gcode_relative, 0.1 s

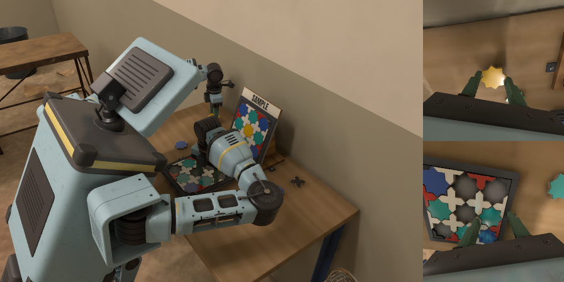R 413 -67 50, 0 1 -100, 37 -93 -1, 60. L 671 267 39, 0 0 -100, -36 -93 0, 52. Base. Camera -75 -806 878, 45 66 -60, 83 -56 0

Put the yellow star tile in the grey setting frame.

T1 G91 G1 X14.8 Y-13.8 Z0.6 A-0.1 B0.0 C-1.1 S67.4
T2 G91 G1 X-15.0 Y-10.3 Z2.7 A0.0 B-0.1 C-0.5 S46.8
